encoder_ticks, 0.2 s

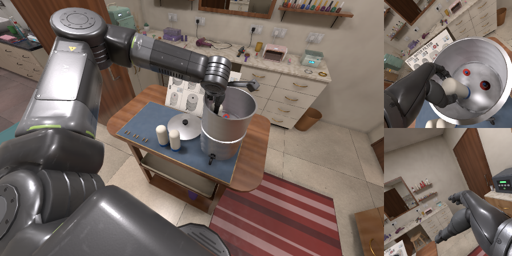R joints 13 50 70 139 -98 91 -104, 280 -369 1373, 75 60 -29, 67 -67 32, 96, tips 15 -12 123, 21 106 124, 4 106 125, -13 107 122, -28 104 102. L joints 114 40 -115 112 64 -74 93, 496 204 1088, 1 0 -100, -96 -29 -1, 42, tips 18 -18 124, 24 -75 125, 6 -74 125, -11 -43 56, -22 -42 51. Torso joints 379. Base. Head 30 48. Camera 58 72 1471, 58 32 -75, 50 -87 2
2194,2614,2848,3628,929,3088,861,96,15,-12,123,21,106,124,4,106,125,-13,107,122,-28,104,102,3340,2505,738,3321,2778,1202,3108,42,18,-18,124,24,-75,125,6,-74,125,-11,-43,56,-22,-42,51,379,0,0,2048,2388,2595

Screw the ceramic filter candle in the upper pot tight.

2194,2616,2847,3627,929,3088,861,96,15,-12,123,21,106,124,4,106,125,-13,107,122,-28,104,102,3331,2481,741,3309,2788,1160,3166,43,18,-17,124,23,-76,125,5,-75,125,-10,-43,56,-21,-42,51,379,0,0,2048,2388,2595
